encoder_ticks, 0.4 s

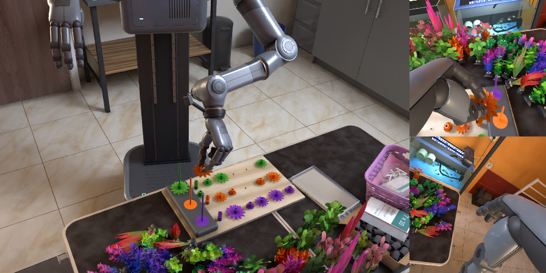R joints 68 98 -44 117 -92 74 -139, 500 -234 515, 0 0 -100, 100 0 0, 96, tips 17 -13 122, 29 106 123, 6 107 125, -18 107 121. L joints 26 41 -57 110 8 -71 115, 557 73 176, 15 -43 -89, -81 -56 14, 0, tips 16 -35 124, 25 -59 125, 6 -44 68, -13 -41 61. Torso joints 594. Camera 1417 -81 929, -79 14 -60, 15 99 3
2824,3163,1546,3374,1006,2891,468,96,17,-13,122,29,106,123,6,107,125,-18,107,121,2344,2509,1397,3299,2144,1236,3352,0,16,-35,124,25,-59,125,6,-44,68,-13,-41,61,594

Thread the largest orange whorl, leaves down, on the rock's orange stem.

2823,3164,1546,3373,1007,2890,466,96,17,-13,122,29,106,124,6,107,125,-18,107,121,2368,2461,1384,3260,2136,1223,3355,0,18,-40,123,23,-54,124,6,-44,68,-13,-41,60,594
